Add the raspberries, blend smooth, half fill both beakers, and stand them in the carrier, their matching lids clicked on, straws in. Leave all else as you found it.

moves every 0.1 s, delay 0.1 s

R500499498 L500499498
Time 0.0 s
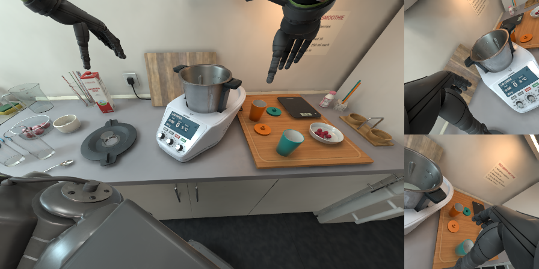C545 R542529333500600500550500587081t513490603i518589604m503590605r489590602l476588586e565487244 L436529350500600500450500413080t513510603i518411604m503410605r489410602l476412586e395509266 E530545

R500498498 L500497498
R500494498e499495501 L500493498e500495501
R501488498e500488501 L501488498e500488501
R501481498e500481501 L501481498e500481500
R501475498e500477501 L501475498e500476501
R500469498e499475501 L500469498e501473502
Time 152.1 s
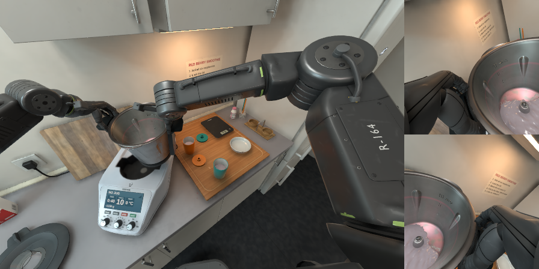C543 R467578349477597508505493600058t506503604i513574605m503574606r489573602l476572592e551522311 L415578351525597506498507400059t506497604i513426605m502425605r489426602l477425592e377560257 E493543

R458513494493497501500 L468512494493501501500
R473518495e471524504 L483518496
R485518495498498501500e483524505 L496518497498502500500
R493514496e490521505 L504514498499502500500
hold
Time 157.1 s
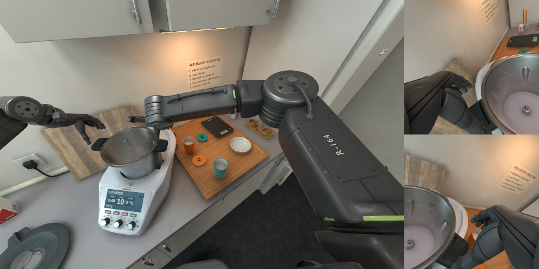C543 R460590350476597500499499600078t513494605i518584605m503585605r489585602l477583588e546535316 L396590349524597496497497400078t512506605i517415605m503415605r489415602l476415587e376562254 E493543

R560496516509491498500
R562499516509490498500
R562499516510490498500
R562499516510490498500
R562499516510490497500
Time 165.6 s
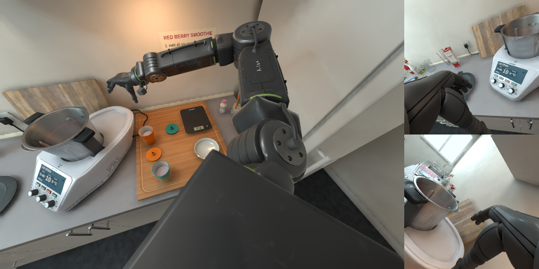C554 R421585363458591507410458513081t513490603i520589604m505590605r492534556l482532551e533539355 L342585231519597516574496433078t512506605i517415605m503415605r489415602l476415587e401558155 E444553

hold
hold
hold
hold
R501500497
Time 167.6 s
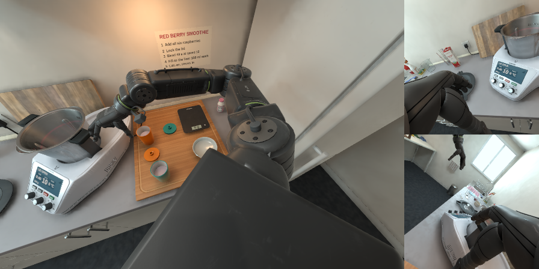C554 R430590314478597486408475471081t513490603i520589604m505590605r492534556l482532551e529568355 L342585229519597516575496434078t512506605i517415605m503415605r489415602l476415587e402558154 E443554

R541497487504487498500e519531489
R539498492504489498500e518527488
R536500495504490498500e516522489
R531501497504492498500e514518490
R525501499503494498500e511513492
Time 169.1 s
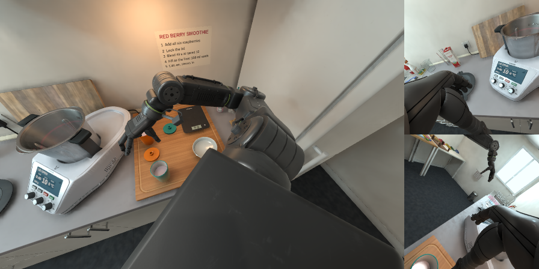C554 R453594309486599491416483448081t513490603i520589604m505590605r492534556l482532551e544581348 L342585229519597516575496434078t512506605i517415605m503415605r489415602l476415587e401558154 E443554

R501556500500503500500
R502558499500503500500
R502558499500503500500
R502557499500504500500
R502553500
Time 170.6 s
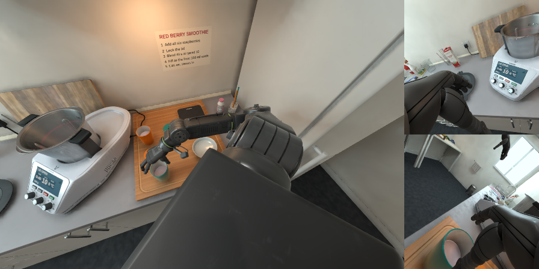C554 R453635309485598491413482455081t513490603i520589604m505590605r492534556l482532551e552593338 L342585229519597516575496434078t512506605i517415605m503415605r489415602l476415587e401558154 E443554

hold
hold
R501506502
R502514503501501500500
R502521503
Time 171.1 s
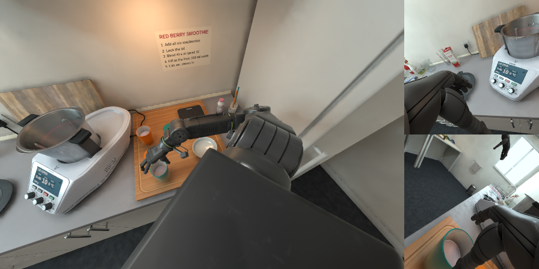C554 R453635309485598492413482455081t513490603i520589604m505590605r492534556l482532551e552593338 L342585229519597516575496434078t512506605i517415605m503415605r489415602l476415587e401558154 E443554

R502524503501502501500
R502521501
R502516500t500502501i500497501m500497500
R501509500500500500500t500504501i500495501m500495500
R501505500t500504501
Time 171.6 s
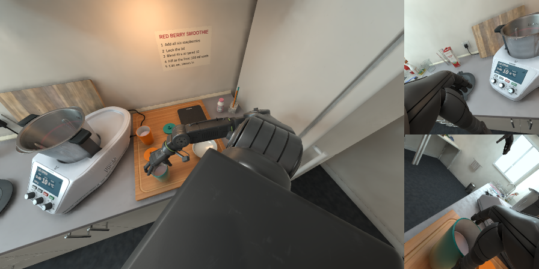C554 R453644310484598493412482456081t513490603i520588605m505589605r492534556l482532551e553596336 L342585229519597516575496434078t512506605i517415605m503415605r489415602l476415587e401558154 E443554

Rt500506501i500501500m500495500
Rt500506500i500502500m500496500
Rt500501500m500495500
Rt500498500m500495500
Ri499500500m500495500
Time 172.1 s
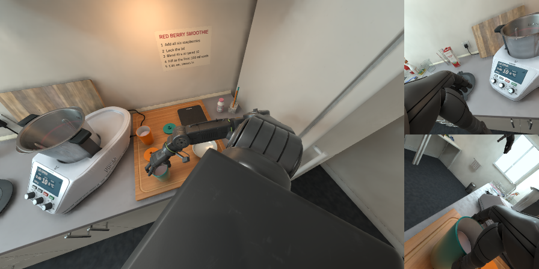C554 R453645310484598492412482456076t513497604i520588605m505581605r492534556l482532551e553596336 L342585229519597516575496434078t512506605i517415605m503415605r489415602l476415587e401558154 E443554

R501499500m500495500
R501494500t500508502i500497501m500499500l500500499
R501488500t500518502i500493502m500495500r500500498l501500498
R502481504500502500500t501526502i500489503m500490499
R504475509500505500500t500523501i499489503m500486499r500500497l501500498
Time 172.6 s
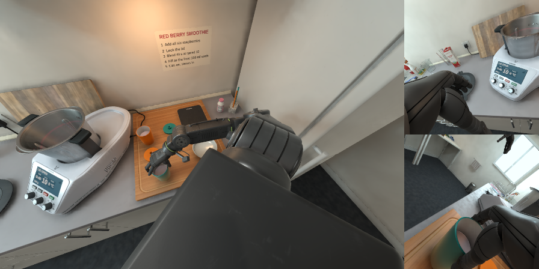C554 R453644310484598493412482456074t513497605i520586605m505580606r492534555l482532550e553596336 L342585229519597516575496434078t512506605i517415605m503415605r489415602l476415587e401558154 E443554

R506472517500510500500i499488502m500485498l501500498
R508473524500514500500i499489502r500500498l501500498
R510477532500519500500r500500498l500500498e518480504
R511481537500521500500i499492502r500500498l500500498e519480502
R512484540500523501500
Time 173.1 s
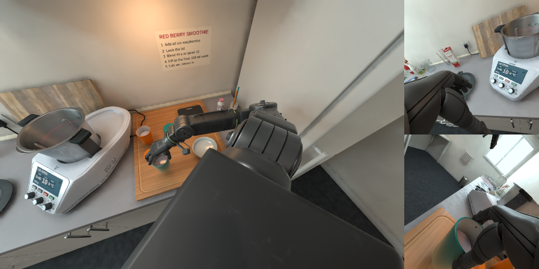C554 R455634318484598495406483470070t513499605i520583606m505579606r492534552l483533547e557588339 L342585229519597516575496434078t512506605i517415605m503415605r489415602l476415587e401558154 E443554

R513485541500523501500i499491502r500500498l500500498
R514486541501523500500
R515486541501523500500
R521487540501522500500r500501498l500501499e519487493
R528488539500521500500e525490487
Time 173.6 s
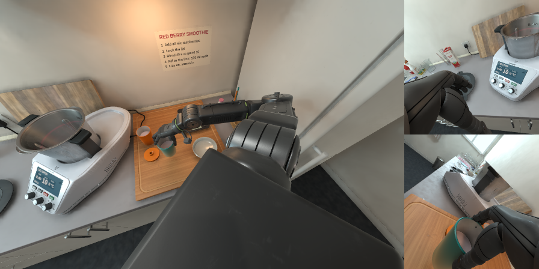C554 R460628336482598500402482503070t513499605i520584606m505579606r492533549l482533544e565580339 L342586229519597516575496434078t512506605i517415605m503415605r489415602l476415587e401559154 E443554

R539490537500519500500e532495477
R548491535500517500500e537500467
R556493535501516500500e538505458
R560494535501515499500e534516450
R562495534501515499500e527525445
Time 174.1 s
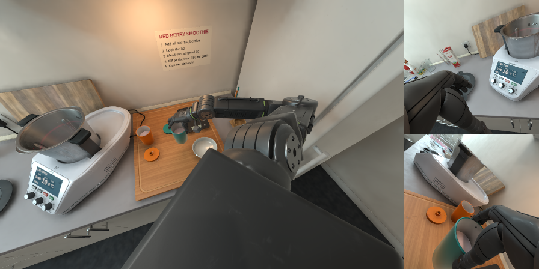C554 R476623351482598504406482529070t513499605i520584606m505579606r492534548l482534543e579578328 L342585229519597516575496434078t512506605i517415605m503415605r489415602l476415587e401558154 E443554

R561495531501516499500e519530445
R558496525501517499500e512529447
R556498519501519499500e506528449
R553500512500520499500e502527450
R550501506500522500500
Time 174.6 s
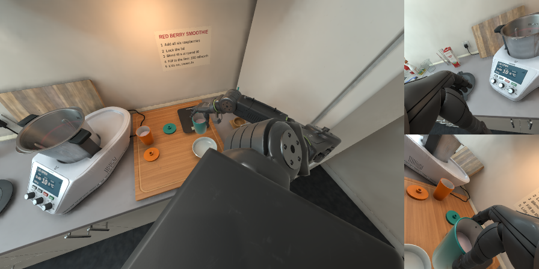C554 R500621364484598509416482550070t513499605i520584606m505579606r492534548l482534543e587589306 L341585229519597516575496434078t512506605i517415605m503415605r489415602l476415587e401559154 E443554

R548502502500523500500
R547502500500524500500
R547502499500524499500
R547502500500524499500e493515462
R547502500500523499500e486520464
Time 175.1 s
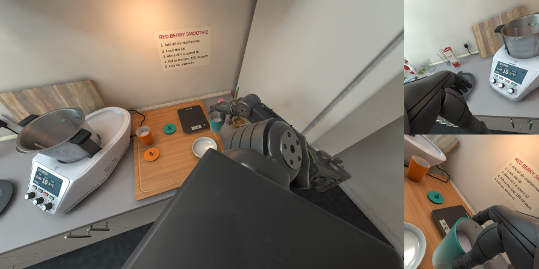C554 R520622367488598514437482575070t513499605i520584606m505579606r492534548l482534543e588595287 L341586229519597516575496434078t512506605i517415605m503415605r489415602l476415587e401559154 E443554

R546503500500523500500e485520467
R547503499499524500500
R547505499499524500500
R549508499499524500500e493504476
R551513499500523500500e494502477
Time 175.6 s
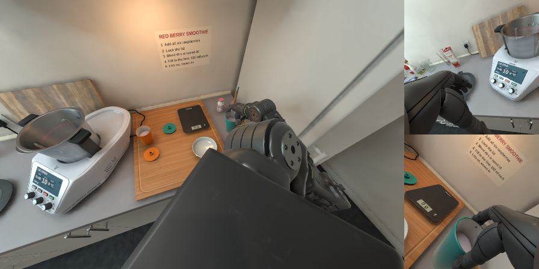C554 R540623367493598517466482592070t513499605i520584606m505579606r492534548l482534543e583601274 L341585229519597516575496434078t512506605i517415605m503415605r489415602l476415587e401559154 E443554

R555519500500523499500e492503478
R556524500500523499500e489507481
R554526500500521500500
R548525500500519500500
R537520499500514500500
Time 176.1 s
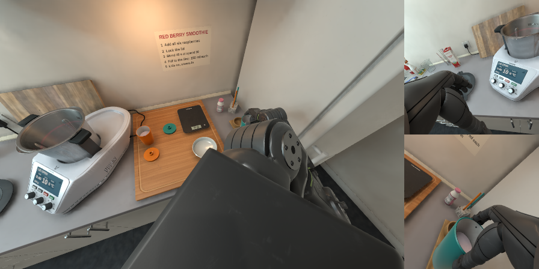C554 R562631368499598518498482598070t513499605i520584606m505579606r492534548l482534543e580603265 L341585229519597516575496434078t512506605i517415605m503415605r489415602l476415587e401559154 E443554

R526515499500510499500i498491502m501486499r500501499l500501500
R514509499
hold
R502500500500501500500
hold
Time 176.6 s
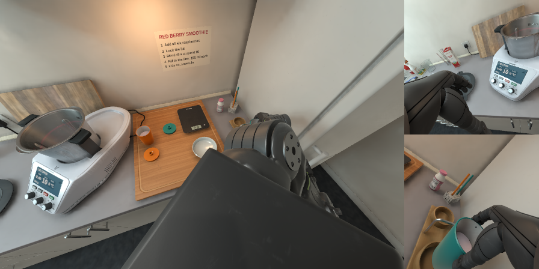C554 R573637368502598518512482598070t513499605i519585606m505579606r492535547l482534543e577605263 L341585229519597516575496434078t512506605i517415605m503415605r489415602l476415587e401559154 E443554

hold
R499504499501500501500
R498510499502500503500
R497518499502500504500
R497523498502500504500
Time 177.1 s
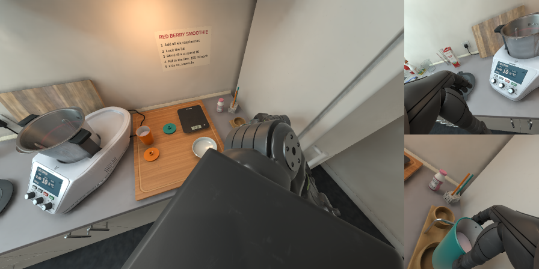C554 R573638368501598519513481597070t513499605i519585606m505579606r492535547l482534543e576606263 L341585229519597516575496434078t512506605i517415605m503415605r489415602l476415587e401559154 E443554

R498524499
R500523499
R501519499
R501513499t501515501i499493502m501490499r500501500
R501507499t500505501i500498501m500497500
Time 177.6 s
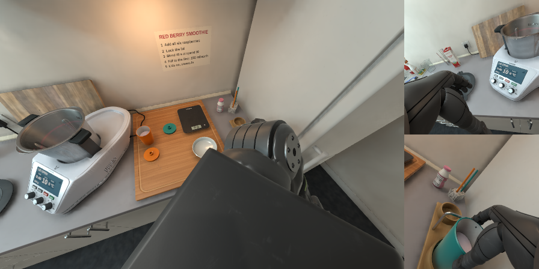C554 R572648368497598521513480597070t513499605i519585606m505579606r492535547l482534543e572609262 L341585229519597516575496434078t512506605i517415605m503415605r489415602l476415587e401559154 E443554

Rt500499500i500501500m500501500r500499500
Rt500499500m500501500r500499500
R501501500t500499500i499500500m500501500
R501496500t500498500m500502500
R500490500t500498500m500503500
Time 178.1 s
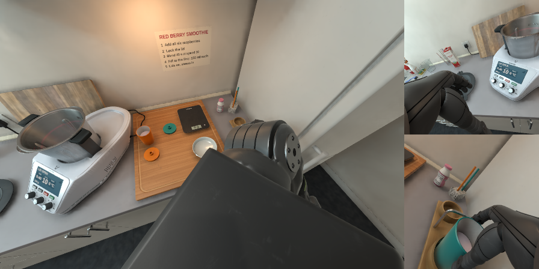C554 R572649368497598521513480597075t513496605i520587605m505581606r492535547l482534543e572609262 L341586229519597516575496434078t512506605i517415605m503415605r489415602l476415587e401559155 E443554

R495482500501499500500i500499500
R488475499503497500500m500501500
R476473498507494500500t500499500m500501500
R464475497510491500500t500497499i501504499m500505500r500500501l500499503
R451481497512488499500t500497499r500499505
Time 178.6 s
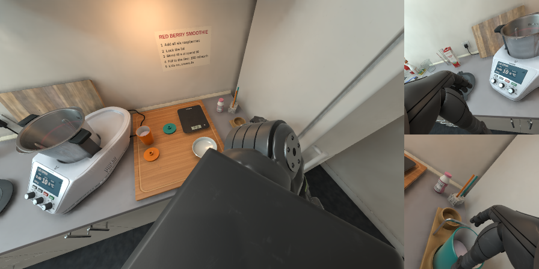C554 R568642368497597524510477597077t513494605i519583606m505584606r492535547l482534543e572608260 L341585229519597516575496434078t512506605i517415605m503415605r489415602l476415587e401559154 E443554

R442487496512486499500t500497499i501505498r500499504e492502490
R436492496510485500500m500502499l501499503e494502495
R434495496508484500500r500500502e495504501
R433497497504483500500t500499500i500503499l501499502e492509508
R433498498502482500500e494510516
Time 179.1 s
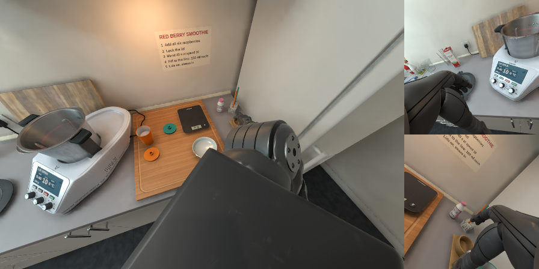C554 R544636367492592538492462592081t512490603i520585606m505590605r492534552l482533548e568610257 L341586229519597516575496434078t512506605i517415605m503415605r489415602l476415587e401559155 E443554

R432497498500482500500r499500502l500500501e503506525
R432497498500482500500e513500535
R432498498500482500500e517497543
R433499497500482500500r500500501l500500501e509501546
R433499497499482500500e497507545
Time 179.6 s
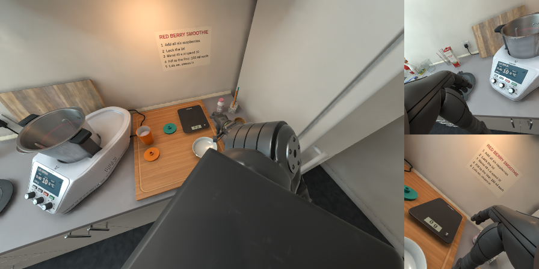C554 R514634366484592536468460586081t512490603i520588605m505590605r491534554l482532549e569613268 L341586229519597516575496434078t512506605i517415605m503415605r489415602l476415587e401559155 E443554

R433498497499483500500r500500501e487512544
R432498497499482500500
R432498497500482500500
R432498498500482499500
R433498498500483499500
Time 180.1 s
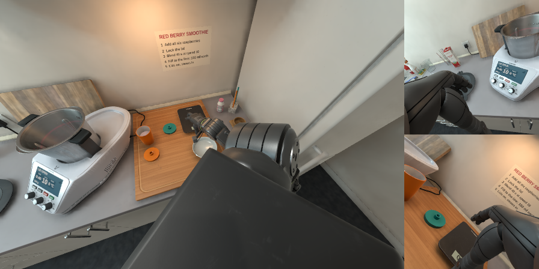C554 R485634364476592531448461576081t512490603i520588605m505590605r491534555l482532550e564617286 L341585229519597516575496434078t512506605i517415605m503415605r489415602l476415587e401559154 E443554

R433497498500483499500
R433497498499482499500
R433498498499482498500
R433499499497483497500
R434500499496483494500
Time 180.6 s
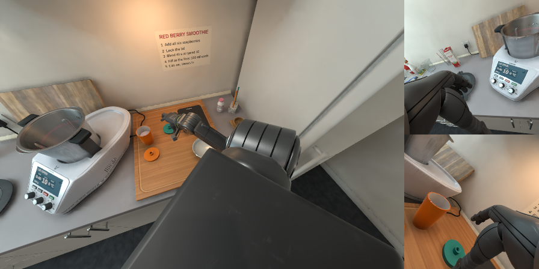C554 R455633363471593524429462560081t512490603i520588605m505590605r491534555l482532550e549620305 L342585229519597516575496434078t512506605i517415605m503415605r489415602l476415587e401558154 E443554

R435501499495484491500
R441502499494485489500
R449502500494487489500
R462501500495490491500
R474500500496493494500
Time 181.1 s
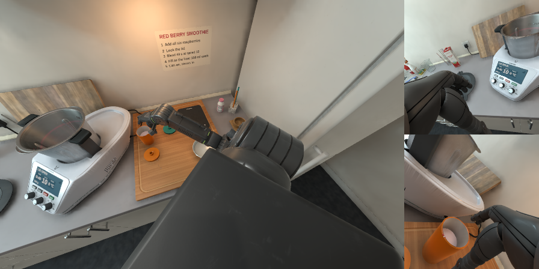C554 R429634362479597511414476544081t512490603i520588605m505590605r491534555l482532550e526616321 L342585229519597516575496434078t512506605i517415605m503415605r489415602l476415587e402558154 E443554

R486500500497496496500
hold
hold
hold
hold
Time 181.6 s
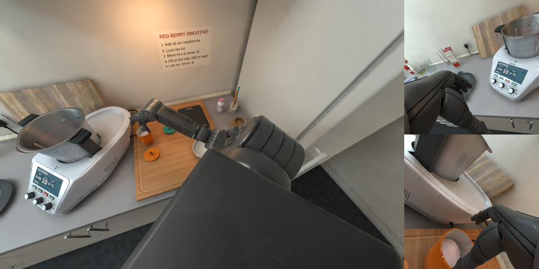C554 R422634362484599506410483539081t512490603i520588605m505590605r491534555l482532550e518613325 L342585229519597516575496434078t512506605i517415605m503415605r489415602l476415587e402558154 E443554

R503507500
R504514500501500501500
R505522500
R505524500
R504522500
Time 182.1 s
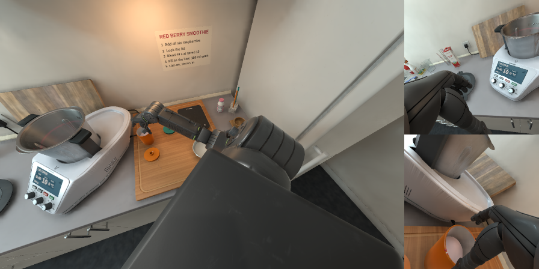C554 R422638362484598507410483539081t512490603i520588605m505590605r491534555l482532550e519614324 L342585229519597516575496434078t512506605i517415605m503415605r489415602l476415587e402558154 E443554

R502517500t500502501i500497501m500497501
R501510500t500504501i500495500m500494500
R501505500t500505501
Rt500501501i500501500m500496500
Rt500501501m500495500
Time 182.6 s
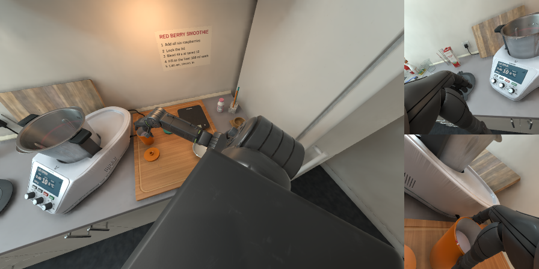C554 R423644362483598507410482539081t512490603i520586605m505585605r491534555l482532550e520615322 L342585229519597516575496434078t512506605i517415605m503415605r489415602l476415587e402558154 E443554

Rm500495500
Rm500495500
Rt500503501i500498501m500499500
Rt500508502i500496501m500497500r500500499l500501499
R503496500t500509502i500495501m500496500r500500498l501500498
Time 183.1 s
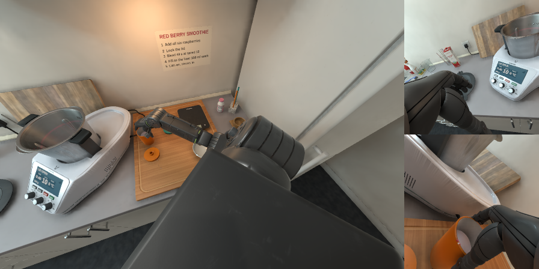C554 R423645362483598507410482539079t512492604i520587605m505580605r491534555l482532550e520615322 L342585229519597516575496434078t512506605i517415605m503415605r489415602l476415587e402558154 E443554

R506491501500501500500t500510502i500494501m500493500r500500497l501500498
R513485503500503500500t500510502i500494502m500491500l501500498
R523481506500506500500t500511502i500494502m500490500r500500498l500500498
R537480509500509500500t500512501i499493501r500500498
R550482512500512500500t500514502i499491501m500490499l500501498
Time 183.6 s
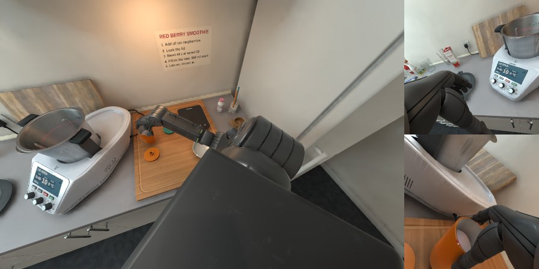C554 R426641363484598508411482542074t513496605i520585606m505580606r492534552l482533547e523615322 L342585229519597516575496434078t512506605i517415605m503415605r489415602l476415587e402558153 E443554

R560486515500514500500t499514502m501489499r500501498
R565489517500515500500t499515502m501488499
R567492517500516500500t499517502i499493502r500501498l500501499e545499488
R567494518500516500500t500519502m500487499l500501498e543498485
R568495518500516499500t500520502i499491502
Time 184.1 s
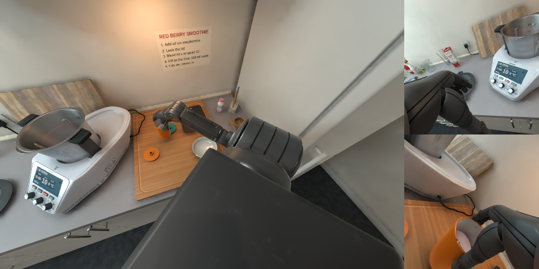C554 R450636369485598511421482559071t513497605i520583606m505579606r492534550l482534545e541615320 L342585229519597516575496434078t512506605i517415605m503415605r489415602l476415587e401558154 E443554

R568495518500516499500t500520501i499489501m500486498r500501499
R569495517500517499500
R568496517500517500500
R568496517500517500500t500520501m500486498r500501499l500500499
R568496518500517499500
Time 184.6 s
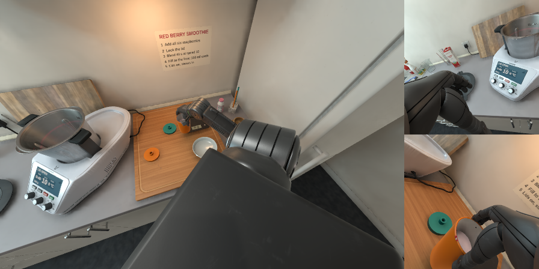C554 R478634377488598513437482576069t513498605i520581606m505579605r492536548l482535544e558613312 L342585229519597516575496434078t512506605i517415605m503415605r489415602l476415587e401558154 E443554

R569495518500517499500
R569495518500516499500
R569495517500516499500
R568496517500517499500
R568496518500517500500
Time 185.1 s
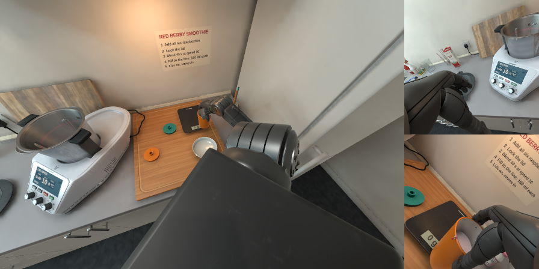C554 R506632384491598515457482588069t513498605i520581606m505578605r492536547l482535543e570609303 L342585229519597516575496434078t512506605i517415605m503415605r489415602l476415587e401558154 E443554

R568496518500517500500
R569498518500517500500
R568500517500517499500
R567505517500516499500
R566510516500516499500
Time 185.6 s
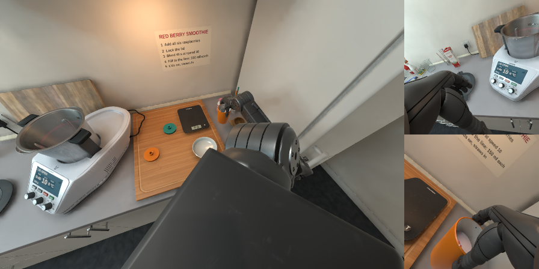C554 R534631392495598517479483596069t513498605i520581606m505578605r492536547l482535543e575607297 L341585229519597516575496434078t512506605i517415605m503415605r489415602l476415587e401558154 E443554

R561513515500515499500
R553514513500513500500
R540512510501510500500
R528509506501507500500
R516505503
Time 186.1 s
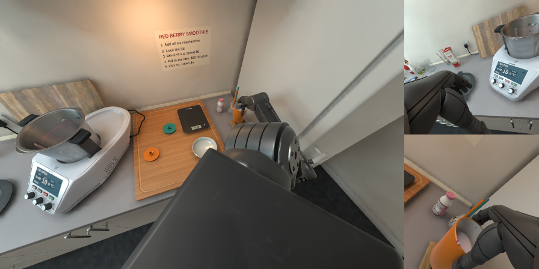C554 R558636399499599517498483599069t513498605i520581606m505578605r492536547l482535543e576606296 L341585229519597516575496434078t512506605i517415605m503415605r489415602l476415587e401559154 E443554

R508502501500502499500
hold
R501499499t499520502i499492502m501486499
hold
hold
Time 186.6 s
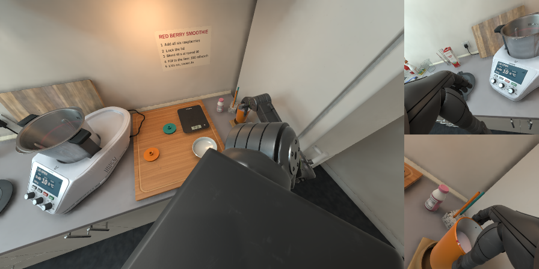C554 R562638400500598517502483598070t513498605i520581606m505578605r492536547l482535543e576606296 L341585229519597516575496434078t512506605i517415605m503415605r489415602l476415587e401559154 E443554

hold
hold
hold
R500498498
hold
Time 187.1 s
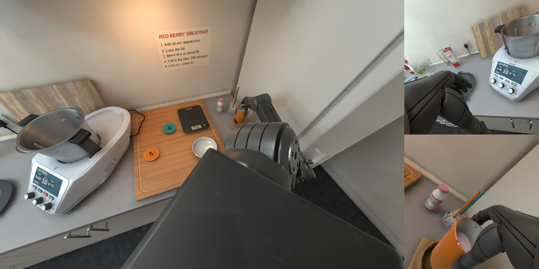C554 R562638400500598517502483598071t512498605i520583606m505579606r492536547l482535543e576606296 L341585229519597516575496434078t512506605i517415605m503415605r489415602l476415587e401558154 E443554

hold
R501499499
hold
hold
R500503498502500501500
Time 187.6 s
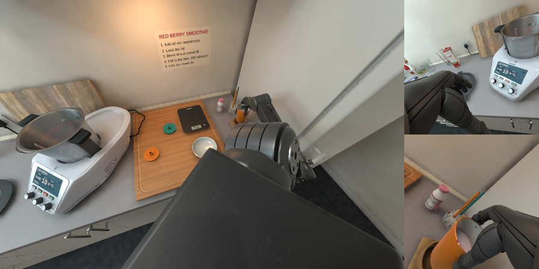C554 R562638399500598517502483598071t512498605i520583606m505579606r492536547l482535543e576606296 L341585229519597516575496434078t512506605i517415605m503415605r489415602l476415587e401558154 E443554

R500508498503500502500
R500515497503500503500
R501520498502500502500t501519501
R501521498
R501520499
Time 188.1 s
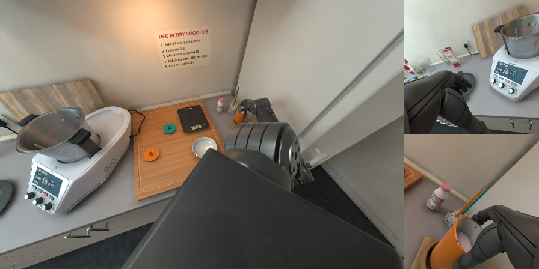C554 R562642399498598520502480598070t512498605i520583606m505579606r492536547l482535543e575608294 L341585229519597516575496434078t512506605i517415605m503415605r489415602l476415587e401558154 E443554

R500515499
R500511499t501515502i499493501m500490499
Rt500505501i500498501m500497500
Rt499500500i500501500m500501500
R501501499t500499500i500501500m500501500
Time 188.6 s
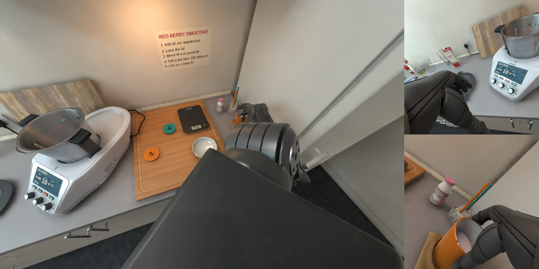C554 R562649399498598521502479598071t513497605i520583606m505579606r492536547l482535543e573610293 L341585229519597516575496434078t512506605i517415605m503415605r489415602l476415587e401559154 E443554

Rt500498500i499500500m500501500
R501496500t500498500m500502500
R501489499500500500500t500498499m500503500
R499479498501499500500m500503500
R495472496502499500500i500499500m500498499r500497508l501498507
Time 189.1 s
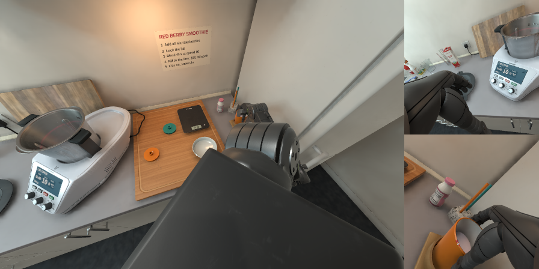C554 R561647399498598521502479598078t512493604i520586605m505582606r492536547l482535543e573610293 L341585229519597516575496434078t512506605i517415605m503415605r489415602l476415587e401559154 E443554

R486468491504497500500t500500501i500494499m500491499
R475470486507495500500i500491500m500489500
R462477480510491500500i500492499m500488500r500500502l500500502
R452485475512489501500i500491499m500488500
R445493472511487501500i500490500m500493500
